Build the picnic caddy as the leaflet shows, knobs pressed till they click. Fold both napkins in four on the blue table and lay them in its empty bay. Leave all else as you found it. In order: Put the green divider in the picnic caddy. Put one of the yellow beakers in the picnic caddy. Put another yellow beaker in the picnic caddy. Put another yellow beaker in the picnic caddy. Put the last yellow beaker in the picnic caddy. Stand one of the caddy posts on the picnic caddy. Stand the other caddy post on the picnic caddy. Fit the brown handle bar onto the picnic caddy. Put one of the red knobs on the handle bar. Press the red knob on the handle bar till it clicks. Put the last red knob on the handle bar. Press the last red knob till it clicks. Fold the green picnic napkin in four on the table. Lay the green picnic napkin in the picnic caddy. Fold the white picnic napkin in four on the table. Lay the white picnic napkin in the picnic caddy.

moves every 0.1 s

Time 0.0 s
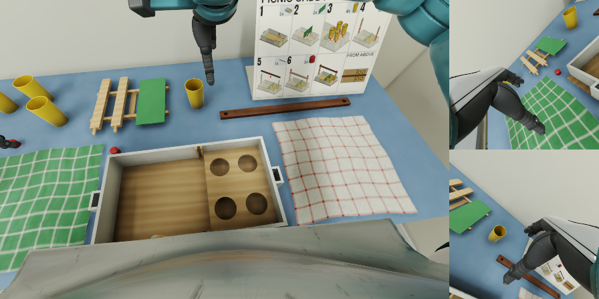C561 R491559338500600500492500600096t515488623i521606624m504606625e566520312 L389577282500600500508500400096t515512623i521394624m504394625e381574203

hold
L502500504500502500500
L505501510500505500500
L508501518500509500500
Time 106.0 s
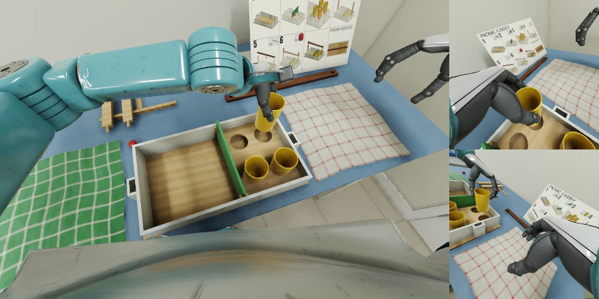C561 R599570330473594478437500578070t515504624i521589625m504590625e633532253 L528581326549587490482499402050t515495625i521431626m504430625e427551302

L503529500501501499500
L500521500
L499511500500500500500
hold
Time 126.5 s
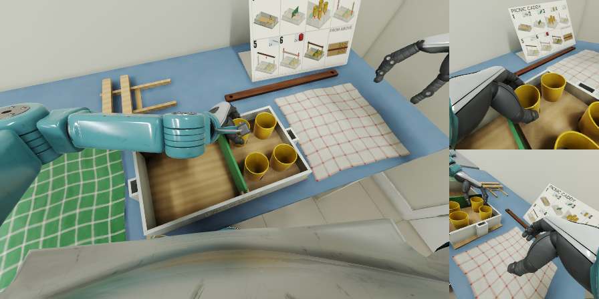C561 R599571330473594478437500578070t515504624i521589625m504590625e633532253 L509599321553585506511500401050t515488624i521424625m504423625e413563293

L500506500e500500500
L500506500
L500504500
L500500500
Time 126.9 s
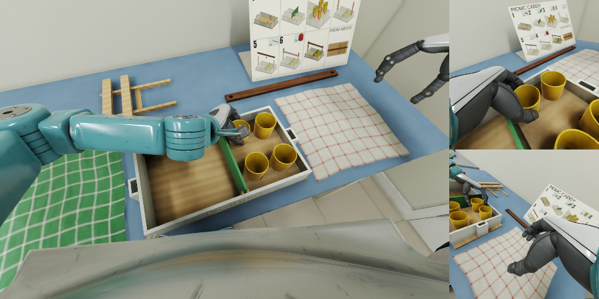C561 R599570330473594478437500578070t515504624i521589625m504590625e633532253 L509601321553585506511501401049t515488624i521424625m504423625e413564293

hold
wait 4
Lm500503500
Lt500495500i500503500m500501500
L499500500t500501500i500499500m500500499
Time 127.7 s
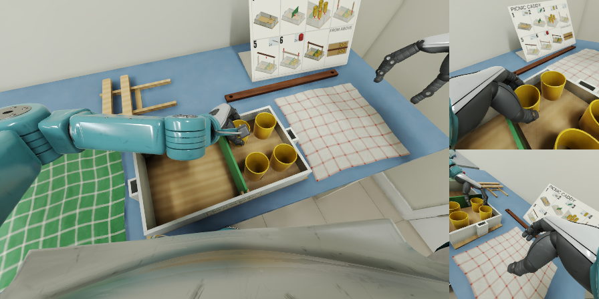C561 R599570330473594478437500578070t515504624i521589625m504590625e633532253 L509601321553585506511500401050t515488624i521423625m504423625e413564293

Lm500499500
Lt500502500i500498500m500498500
Lt500502500i500498500m500497500
Lt500503500i500497500m500496500
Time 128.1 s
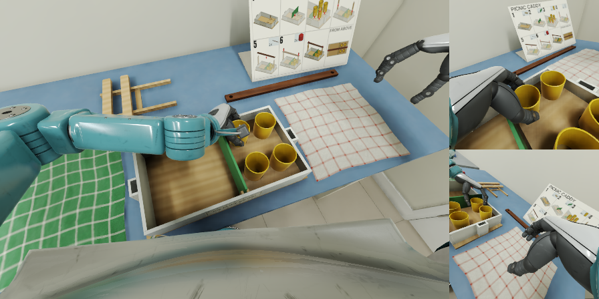C561 R599570330473594478437500578070t515504624i521589625m504590625e633532253 L509601321553585506511500401054t515491624i521421625m504422625e413564293

Lt500503500i500494500m500492500
Lt500501500m500491500
Lm500491500
Lt500499500m500492501
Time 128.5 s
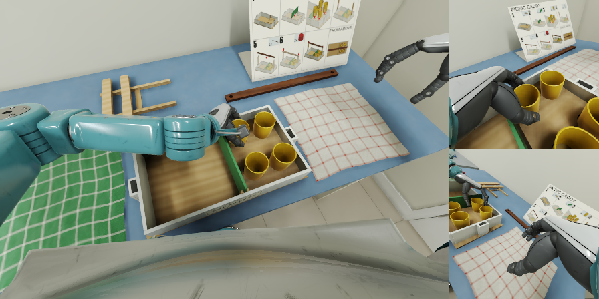C561 R599570330473594478437500578070t515504624i521589625m504590625e633532253 L509601321553585506511500401062t515492624i521416625m505416625e413564293

Lm499494501
Lm499495501
hold
Lm499497500
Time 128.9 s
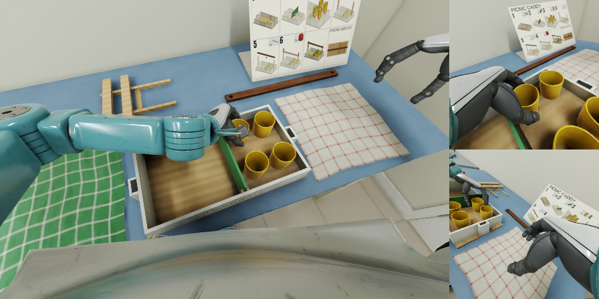C561 R599570330473594478437500578070t515504624i521589625m504590625e633532253 L509600321553585506511501401062t515492624i521416625m504413626e413564293

Lm499498500
hold
Lm499499500
Lm499500500
hold
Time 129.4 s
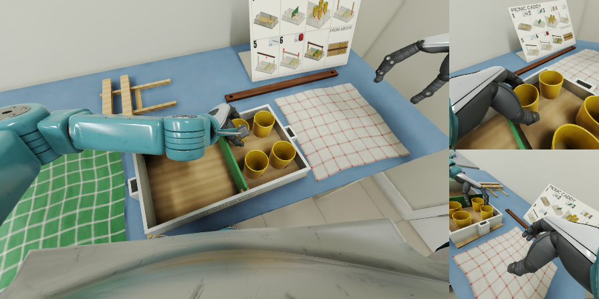C561 R599570330473594478437500578070t515504624i521589625m504590625e633532253 L509600321553585507511501401063t515492624i521416625m504413626e413564293

L500497500m499501500
L500488500
L500477500m500502500
L499468499m501502500
